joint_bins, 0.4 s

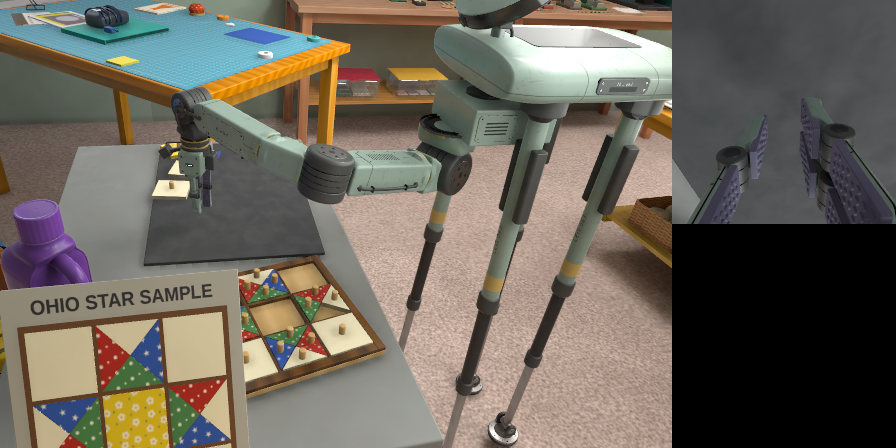R joints -31 102 86 85 79 95 -32, 780 -125 79, 0 0 -100, -39 -92 0, 24. Torso joints 571. Base. Camera 794 1035 750, -25 -81 -53, -96 25 7

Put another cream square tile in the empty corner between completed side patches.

128 128 128 128 128 128 128 51 128 143 87 127
